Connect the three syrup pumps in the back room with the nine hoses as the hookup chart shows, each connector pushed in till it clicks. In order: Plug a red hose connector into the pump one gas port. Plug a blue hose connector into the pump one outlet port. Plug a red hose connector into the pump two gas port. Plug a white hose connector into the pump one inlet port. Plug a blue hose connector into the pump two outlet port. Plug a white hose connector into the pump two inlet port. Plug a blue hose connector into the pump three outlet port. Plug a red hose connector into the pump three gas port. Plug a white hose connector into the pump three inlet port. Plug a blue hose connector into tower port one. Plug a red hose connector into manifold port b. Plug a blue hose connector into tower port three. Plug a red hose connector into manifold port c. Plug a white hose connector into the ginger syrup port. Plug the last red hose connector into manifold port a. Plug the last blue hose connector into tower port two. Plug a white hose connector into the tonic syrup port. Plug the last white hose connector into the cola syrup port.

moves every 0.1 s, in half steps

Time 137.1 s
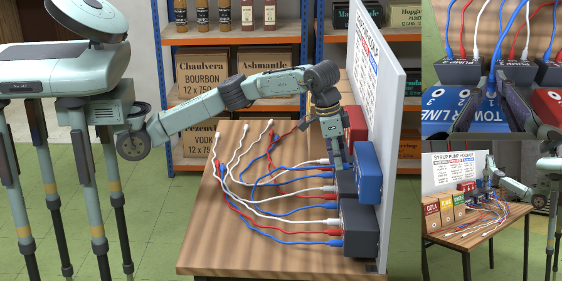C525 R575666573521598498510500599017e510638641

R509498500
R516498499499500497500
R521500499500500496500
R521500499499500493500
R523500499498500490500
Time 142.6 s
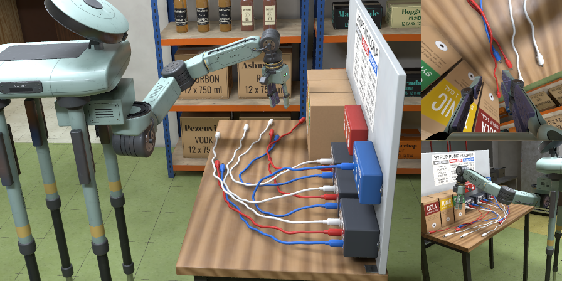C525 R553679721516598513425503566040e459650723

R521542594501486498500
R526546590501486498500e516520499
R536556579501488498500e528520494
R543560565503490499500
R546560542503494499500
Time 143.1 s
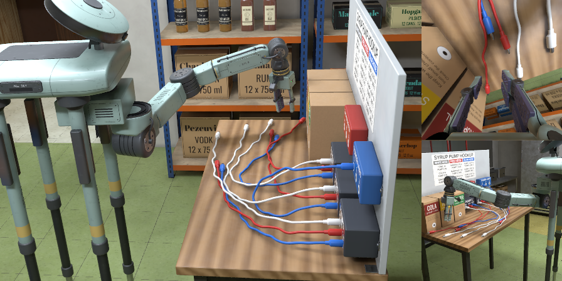C525 R562694743514598515418503557040e465657722

R542550519
R531534505501498498500
R520518501
R510506498
R503502499
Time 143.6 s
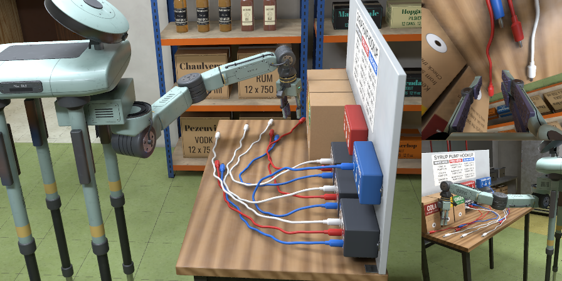C525 R567700744515598515417504556040e472661719

hold
hold
hold
R502504501496500500475
R502510501491500500500
R502518501484500501500
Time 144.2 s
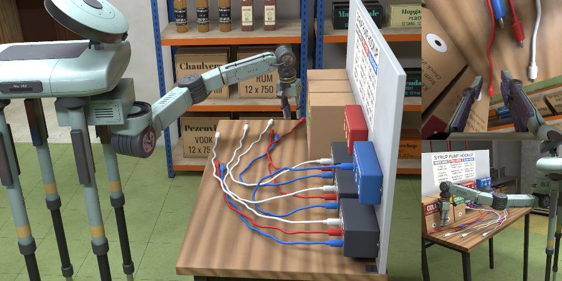C525 R568702744515598512417506556033e472662719

R502524501478500502500
R502530501478500502500
R502536501482500500500
R504534500489500499500
R505530498
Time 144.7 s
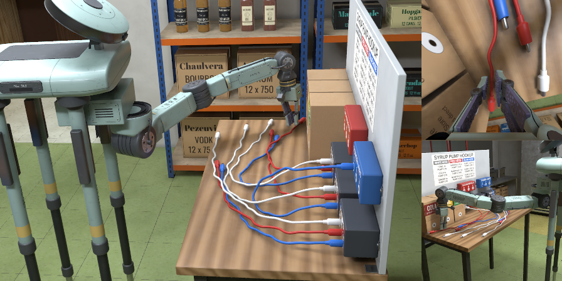C525 R568709745514599496417514554015e476667717

R504522497
R500512500e496500503
R500506500
hold
R500500500
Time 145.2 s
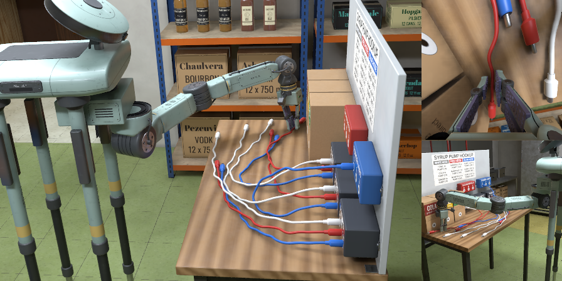C525 R569713744514599495417514554015e476668718

R499500502500500500485
hold
R500500500
hold
hold
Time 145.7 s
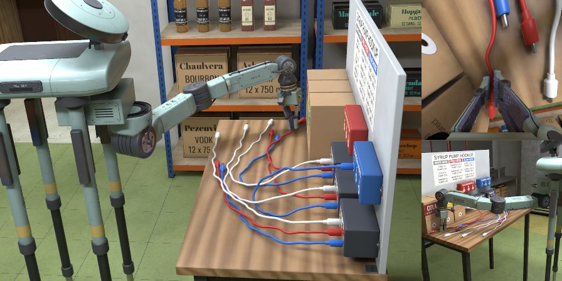C525 R569713744514599495417514554007e476669718

hold
hold
hold
hold
hold
R498490499
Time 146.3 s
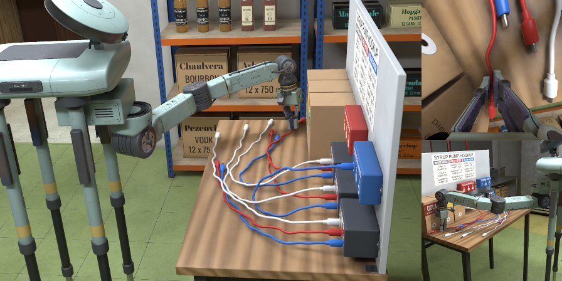C525 R569713744514599495417514554006e476669718

R494482499500496500500
R484484496500488500500
R476490494500480500500
R472496492500476500500
R471500492497474501500
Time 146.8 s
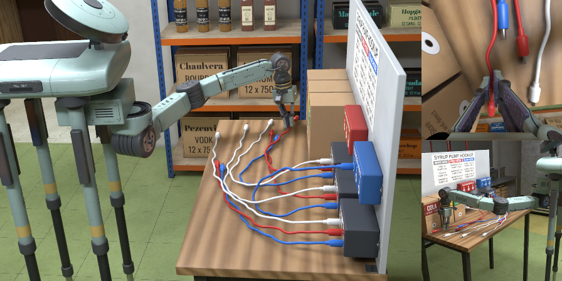C525 R563710743515599498410514541006e470668722

R471504492497478501500
R472508492499480502500e468504515
R480512494500486500500e476500512
R488512496500494500511
R494508499
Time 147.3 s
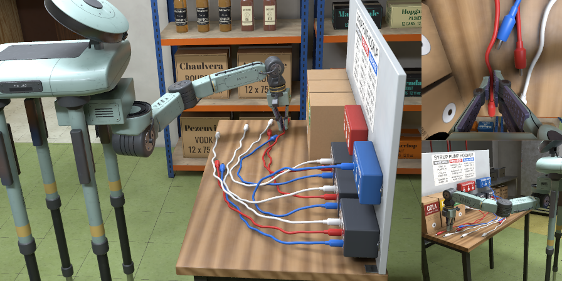C525 R558712742515599500405514528008e462669725

hold
hold
R500498500
R500488500
R502478501500500500539
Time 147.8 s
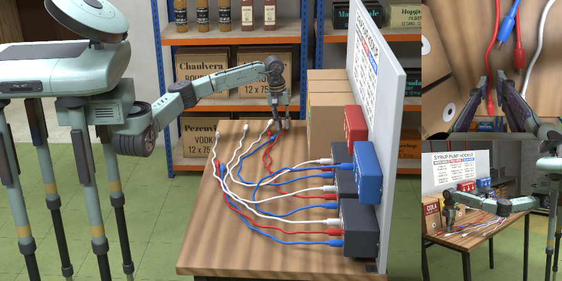C525 R558711742514599500405514529018e462669725

R506470510504500502500
R513466523509500505500
R522470536517500506500
R529480544520500508500
R529488544520500508500
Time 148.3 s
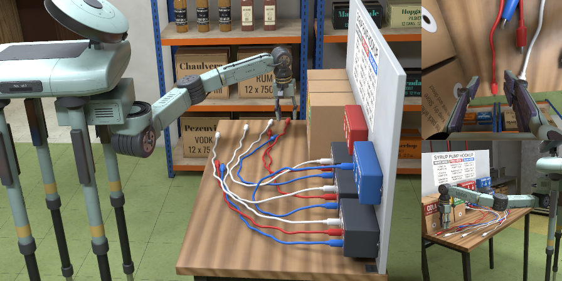C525 R563704750509599511405505530054e471663720

R524490540517500506500
R516492526513500505500
R509494514508500502500
R505498507504500500500
R502500505503500499500
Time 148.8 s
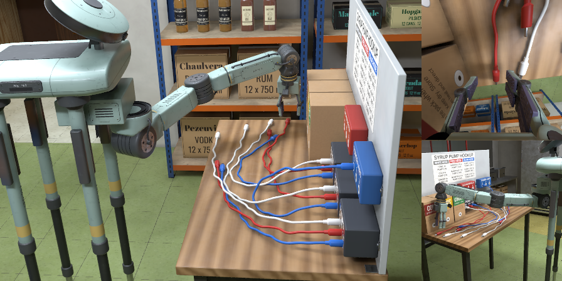C525 R566702755506598519405500530057e478660715

hold
hold
hold
R495504506500496500470
R490512511500492500500
R488526510500492500500
